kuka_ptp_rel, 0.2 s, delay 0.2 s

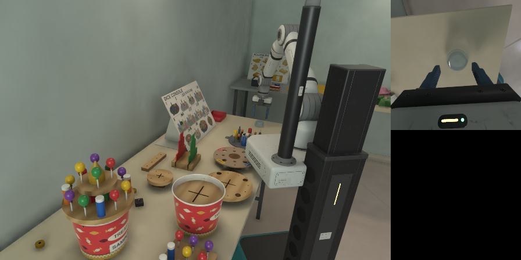R joints 6 46 98 0 37 28, 620 -62 68, 0 0 -100, -56 -83 0, 70. Torso joints 501. Base. Camera -905 660 642, 90 -19 -39, -19 -98 4

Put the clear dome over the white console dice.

PTP_REL {A1 0.15, A2 1.92, A3 -0.12, A4 -0.01, A5 -1.80, A6 -0.14}
